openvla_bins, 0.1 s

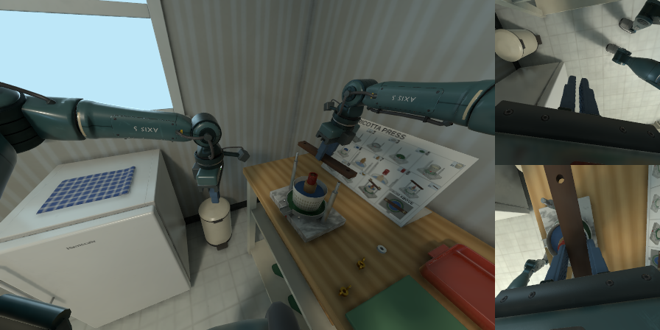R 258 -33 557, -9 70 71, 91 -22 34, 31. L -93 93 482, 0 82 57, -1 57 -82, 8. Base. Head 10 34. Camera 1393, 0 -82 -57

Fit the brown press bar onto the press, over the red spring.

122 132 123 128 128 128 1 128 128 128 128 128 128 21 128 128 128 128 128
